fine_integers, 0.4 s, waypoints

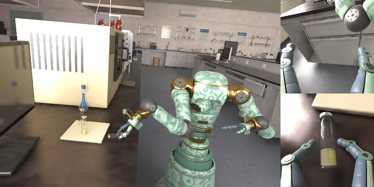R 481 -411 12, 47 -60 -64, -86 -47 -19, 27, tips 0 -20 96, 0 19 96. L 319 66 29, 38 -91 -18, -90 -32 -28, 83, tips 0 50 96, 0 -49 97. Camera 1127 -261 391, -95 -12 -28, -15 99 8
48067,-41087,1220,21933,-14457,11568,2746,0,-1966,9610,0,1870,9580,31905,6645,2919,15327,-13754,15572,8320,0,4966,9636,0,-4935,9670

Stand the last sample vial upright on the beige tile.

48503,-41817,1310,25458,-16016,7088,3007,0,-2066,9610,0,2075,9680,31897,6656,2921,15330,-13758,15569,8320,0,4966,9636,0,-4936,9670
